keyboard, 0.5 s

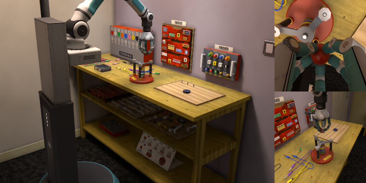R 73 477 2129, 1 100 0, 14 0 -99, 26, tips 0 -20 145, 19 -6 144, 12 17 145, -13 17 145, -20 -7 145. Base. Camera 704, 0 35 94, 100 -1 0

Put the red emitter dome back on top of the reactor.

> a28 f13 w20 x15 thumb 0 -1 0 index 2 0 1 middle 1 1 1 ring -1 1 1 little -1 -1 1
